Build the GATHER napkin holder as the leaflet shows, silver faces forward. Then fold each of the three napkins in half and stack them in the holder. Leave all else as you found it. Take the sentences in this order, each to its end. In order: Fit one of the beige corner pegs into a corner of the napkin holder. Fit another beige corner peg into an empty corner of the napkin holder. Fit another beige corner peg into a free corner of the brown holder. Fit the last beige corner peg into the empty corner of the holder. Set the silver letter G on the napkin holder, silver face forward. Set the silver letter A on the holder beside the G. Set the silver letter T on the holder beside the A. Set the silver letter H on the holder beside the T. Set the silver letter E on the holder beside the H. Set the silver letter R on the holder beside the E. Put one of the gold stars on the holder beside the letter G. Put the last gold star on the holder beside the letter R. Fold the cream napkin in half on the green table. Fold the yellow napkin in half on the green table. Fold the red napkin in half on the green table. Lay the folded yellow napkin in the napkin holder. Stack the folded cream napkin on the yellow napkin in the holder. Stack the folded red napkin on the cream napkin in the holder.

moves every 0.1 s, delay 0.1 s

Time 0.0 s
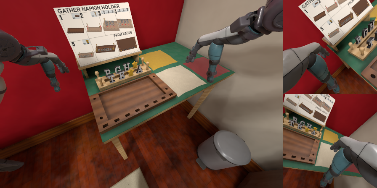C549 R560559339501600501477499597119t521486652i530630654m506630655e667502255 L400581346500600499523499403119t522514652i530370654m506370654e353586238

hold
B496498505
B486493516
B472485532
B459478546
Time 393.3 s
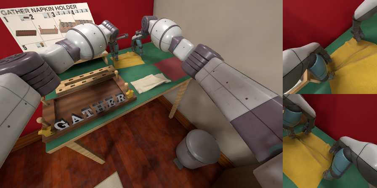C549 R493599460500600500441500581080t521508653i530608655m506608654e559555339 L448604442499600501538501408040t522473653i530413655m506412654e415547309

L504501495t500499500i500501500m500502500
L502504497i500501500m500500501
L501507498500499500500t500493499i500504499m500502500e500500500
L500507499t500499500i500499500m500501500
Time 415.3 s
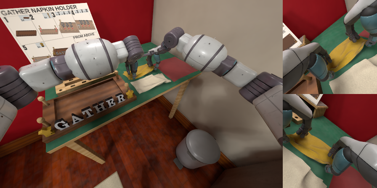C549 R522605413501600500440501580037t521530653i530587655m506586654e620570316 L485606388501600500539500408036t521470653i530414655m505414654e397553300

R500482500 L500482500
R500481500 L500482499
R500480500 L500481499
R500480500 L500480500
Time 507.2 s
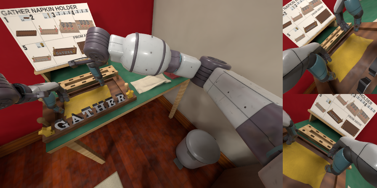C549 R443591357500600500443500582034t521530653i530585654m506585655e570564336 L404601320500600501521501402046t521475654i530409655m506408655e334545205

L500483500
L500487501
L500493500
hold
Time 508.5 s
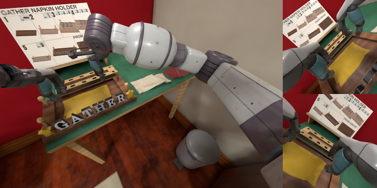C548 R447582357500600500443500582036t521530653i530586654m506586655e574558337 L409585322500600500523500403032t522467652i530416654m506413654e335542214

R533487508500500499500 L533487513500498500500i500499500
R538493511e535495493 L538493516
R541496513e539496490 L541496518499498501500
R544498514e542498487 L543498518499498501500
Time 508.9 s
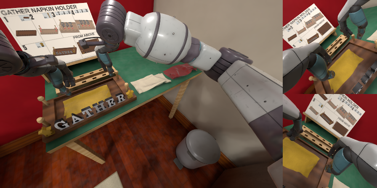C548 R460575360500600500443500582036t521530653i530586654m506586655e585555335 L423578328501600501526500403036t521470654i530414654m506414655e339543231

R545499514e544500485 L545499518500498500500
R547499514e542498484 L546499518500498500500
R548499514e543498482 L547498519500498500500e532500555
R548498515e542497480 L549498519500498500500e535498554
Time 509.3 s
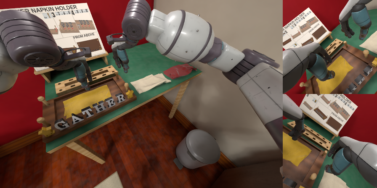C549 R479575366501600500443500582036t521530653i530586654m506586655e603555329 L441577336500600500529500404036t521470654i530414654m506414655e348544254

R549498515e541497478 L549498520500498500500e538498552
R549498515e539496477 L548498519500498500500e540499549
R548499515e538496476 L548499519500498500500e541499546
R547498515e535495476 L547499519500497500500e542499542
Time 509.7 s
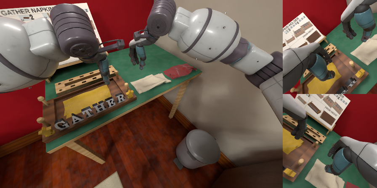C549 R496574371501600500443500582036t521530653i530586654m506586655e620554321 L458576343501600500531499405036t521470654i530414654m506414655e363544276

R546499514e533495476 L546498518e540488537
R545500512 L545499516501498500500e537479532
R543502510 L543501513501498501500e536481529
R541503509 L541503511500498500500e535479525
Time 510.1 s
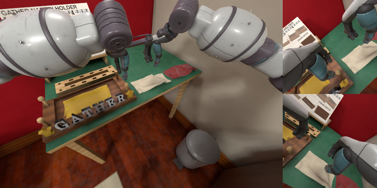C549 R516574377501600500443500582036t521530653i530586654m506586655e633552311 L478576350500600499534499406036t521470654i530414654m506414655e380539291

R538505507 L538504510e532481521
R535506506 L534505509501499500500e530489518
R530508505 L531509506501498500500e528501516
R523513503 L523513504
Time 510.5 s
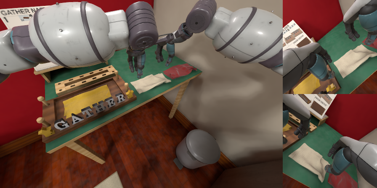C549 R534575380501600500443500582036t521530653i530586654m506586655e643550301 L496577355500600499537499407036t522470654i530414654m506414655e394532301

R515518500 L515518502
R507519499 L507520500500499500500
R502517499 L503517498
R500510499 L501510498
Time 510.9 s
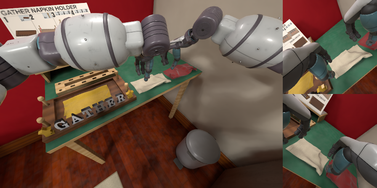C549 R541582381501600500443500582036t521530653i530586654m506586655e648551296 L503584356500600499539500408036t522470654i530414654m506414655e401536305

R500504499
hold
L500500500
L500501500
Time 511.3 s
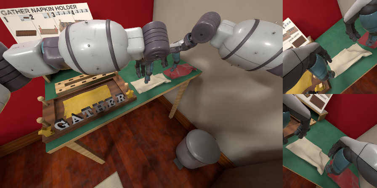C548 R541585380501600500443500582036t521530653i530586654m506586655e648552295 L504587356500600500539500408036t522470654i530414654m506414655e402538305

R501503499500501501500 L501503500
R501505497 L501506498500501499500
R502508495500502500500 L502509497e498502499
R502510494500503500500 L501511496500501500500
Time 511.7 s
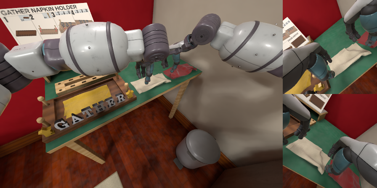C549 R542586380500600500444500583036t521530653i530586654m506586655e649552294 L504588355501600500538499408036t522470654i530414654m506414655e402539305

R502513493500503500500 L502513496500502500500
R503515493500503500500 L502515495500502500500
R502516492500504500500 L502516496500502500500
R502517492500504500500 L502517496500503500500
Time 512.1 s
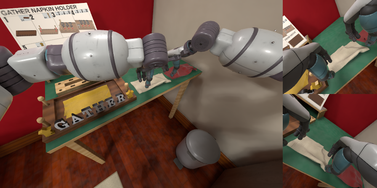C549 R543591377500600500448500585036t521530653i530586654m506586655e651553292 L505594354500600500536500407036t522470654i530414654m506414655e401541304

R503518493500504500500 L502518496
R502519495500504500500 L501518497500502500500e497509498
R501518497 L501518498e497508498
R500518498500501501500 L500517499500501500500e500507499
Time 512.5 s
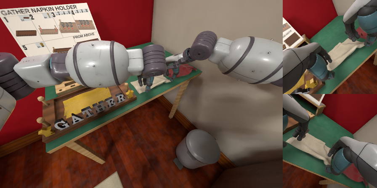C549 R544599374500600500453500588036t521530653i530586654m506586655e652554289 L506601352500600500533500406036t522470654i530414654m506414655e401545304

R500515499 L500515500e499507499
R501514500 L500513500e499507499
R500510500 L500510500e499506499
R500508500 L500508500e499504499
